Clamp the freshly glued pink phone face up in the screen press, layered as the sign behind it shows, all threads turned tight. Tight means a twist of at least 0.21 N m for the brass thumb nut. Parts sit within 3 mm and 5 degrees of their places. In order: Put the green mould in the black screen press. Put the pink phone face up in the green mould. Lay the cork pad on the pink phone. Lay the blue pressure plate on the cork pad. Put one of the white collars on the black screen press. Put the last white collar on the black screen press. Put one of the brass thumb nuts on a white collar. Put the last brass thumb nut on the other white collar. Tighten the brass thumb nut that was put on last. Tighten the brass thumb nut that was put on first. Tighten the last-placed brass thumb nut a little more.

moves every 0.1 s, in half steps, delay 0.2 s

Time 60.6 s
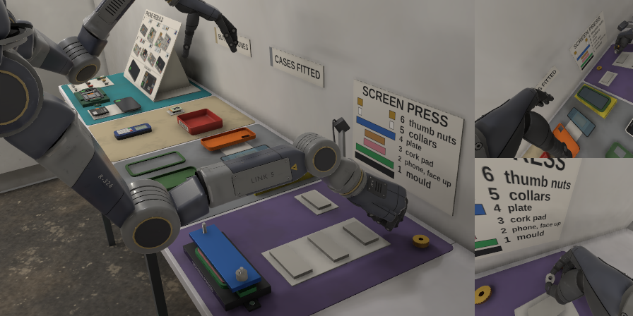C526 R559638464513590541596500471006t515531624i516561625m507544567r490541560l479540554e455603424 L477572557500600499401500486096t515512623i521394624m504394625r487393622l472396602e394572561

R403486497503468501500t501508498i501492498m500500497r500501498
R403486497501470502500t500509497i501490497m500501498r500501498l500500498
R403484497500470500500
R403486497500468500500t501510498
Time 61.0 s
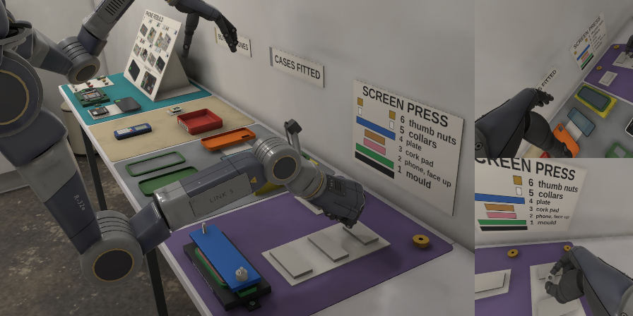C526 R537635464504590544600500493006t516532624i516561625m507544564r490542557l478541552e441611415 L477572557500600499401500486096t515512623i521394624m504394625r487393622l472396602e394572561

R403486497501470502500m500500499l500501500
R403486497501470502500
R403486497501470502500
R403486499501470502500
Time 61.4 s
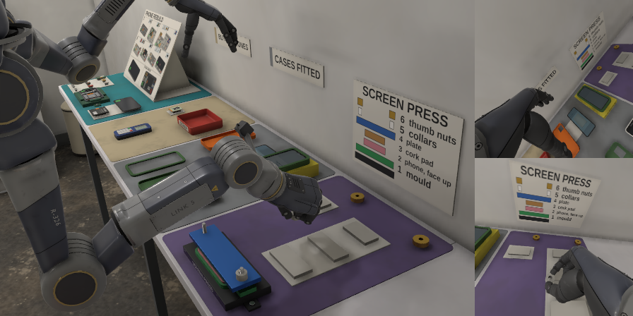C526 R515632464494590543599499515006t516532624i515561625m507545563r490543556l478542551e428614406 L477572557500600499401500486096t515512623i521394624m504394625r487393622l472396602e394572561

R403486499501470502500
R403488497501470502500
R405494496500476500500
R409500497500486500500
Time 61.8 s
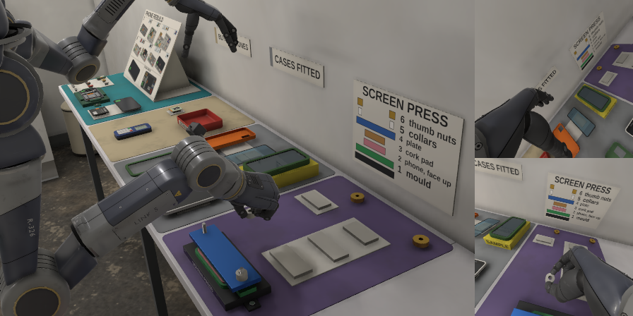C526 R494629463484590541593500537006t516532624i515561625m507545563r490543556l478542551e416615398 L477572557500600499401500486096t515512623i521394624m504394625r487393622l472396602e394572561

R426504498t500508497i501492497r500501499
R449504499t500505499i501495499
R472502498t500503499i501496499m499500501r500500501l501499501
R489502497m499500503r500499502
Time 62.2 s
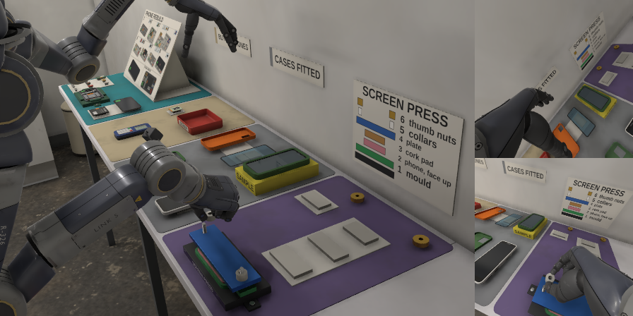C526 R475629463481590539589500545006t516532624i515561625m507545563r490543556l478542551e404612388 L477572557501600499401500486096t515512623i521394624m504394625r487393622l472396602e394572560

Rt500504499r500499502l501499502
Ri500496499m500499503r500499502
hold
R499498498
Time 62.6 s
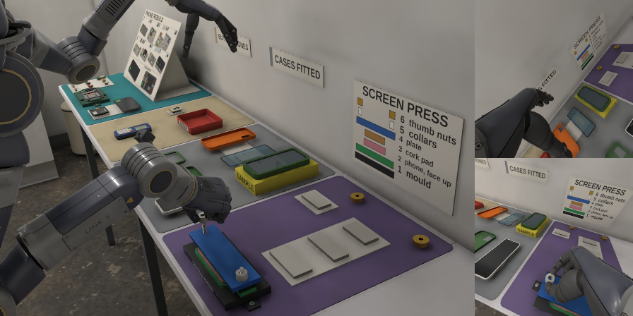C526 R473629463480590539589500545007t516531624i516561625m506545565r490542558l478541553e402610386 L477572557500600499401500486096t515512623i521394624m504394625r487393622l472396602e394572560

hold
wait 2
R497506497
R497514497
R497522497
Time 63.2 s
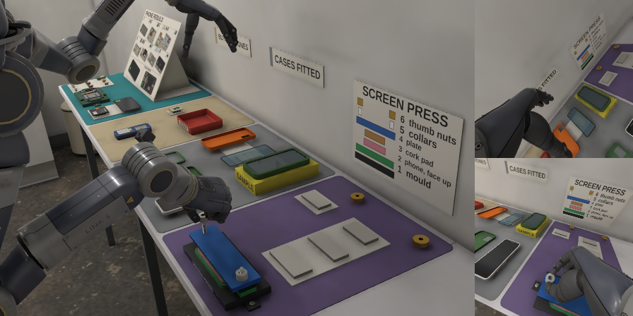C526 R473629463480590539589500545006t515532624i515562625m506544566r490542559l479541553e402610386 L477572557500600499401500486096t515512623i521394624m504394625r487393622l472396602e394572560

R497526497
R499522498
R499516498
R497508499
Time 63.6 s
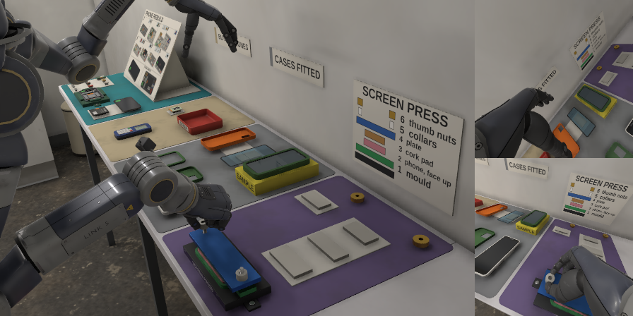C526 R473634463480590539589500545006t515532624i515562625m506544566r490542559l479541553e400610384 L477572557500600499401500486096t515512623i521394624m504394625r487393622l472396602e394572560

hold
hold
R499500498
Rt500503499i500497499
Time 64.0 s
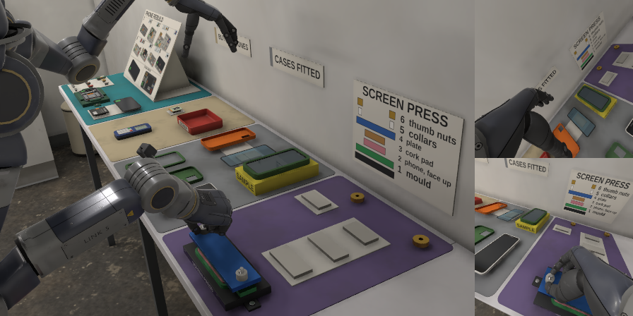C526 R473636463480590539589500545006t515532624i515562625m506544566r490542559l479541553e400609384 L477572557500600499401500486096t515512623i521394624m504394625r487393622l472396602e394572561

Rt500501500i500499500
Rt500499500i500501500
Rt500498500i500502500
Rt500496500i500503500
Rt500495500i500504500
Rt500495500i500505500m500500502r500499503l500500502
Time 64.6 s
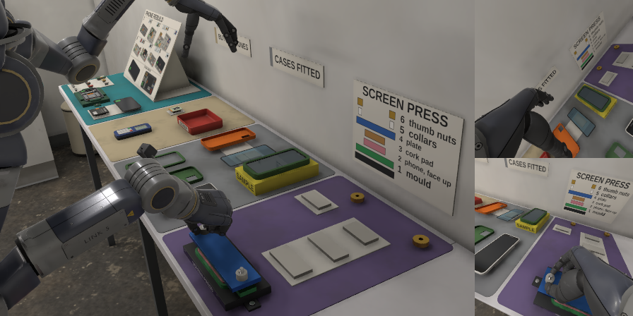C526 R473636463480590539589500545008t515530624i515563625m506544567r490542559l479541553e400609384 L477572557500600499401500486096t515512623i521394624m504394625r487393622l472396602e394572561

Rm500501504r500498503l500500503
Rt500498500i500503500m500501504r500498503
Rm500501503r500499503
R499496498m500500502l500500502
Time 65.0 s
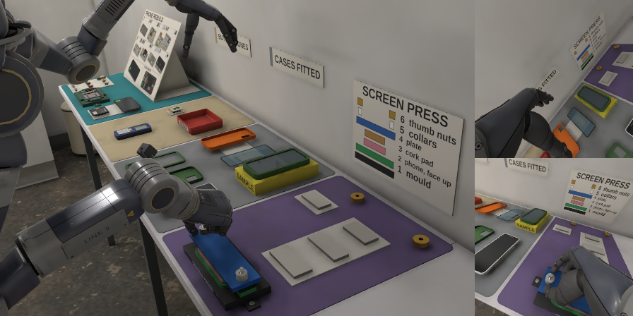C526 R473636463480590539589500545016t515525624i515568625m506544569r490541561l478541555e400609384 L477572557500600499401500486096t515512623i521394624m504394625r487393622l472396602e394572561

R499484498m500500502r500500502
R501470497t500495500i500504500r500500502
R519462494502504499500t500494500i500506500m500500502r500501502l501498502
R541464491504510501500
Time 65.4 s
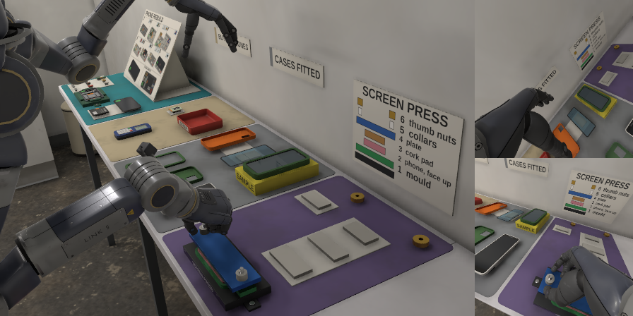C526 R473635463480590539589500545018t515524624i516570625m506544572r490540564l478541557e400610384 L477572557500600499401500486096t515512623i521394624m504394625r487393622l472396602e394572561

R572476488507514502500m500499501l500499501
R594492485509518501500
R603502482511520501500
R603504480511520501500
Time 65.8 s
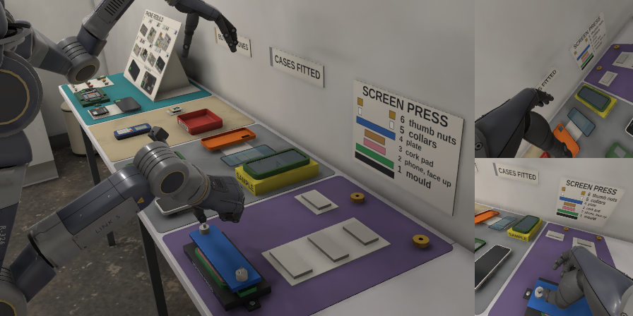C526 R482628462482589543592499539027t515518624i516576625m506544574r490540566l479539559e406612390 L477572557501600499401500486096t515512623i521394624m504394625r487393622l472396602e394572561

R603506480511522501500
R603510482510522499500
R602512483510522499500
R602512483509522501500
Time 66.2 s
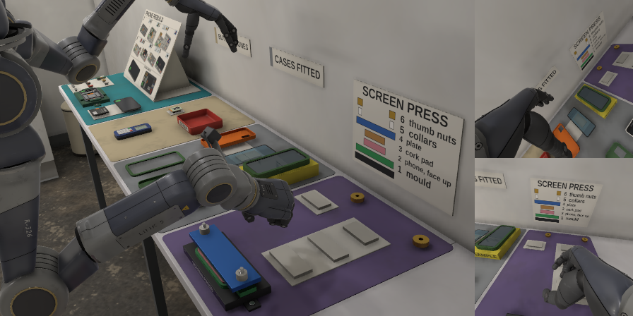C526 R506628458489585552597498524027t515518624i515576625m506543574r490540566l478539559e418615400 L477572557500600499401500486096t515512623i521394624m504394625r487393622l472396602e394572560

R602514483509522501500
R602514483510522499500
R600514484510520499500
R600514484508520500500
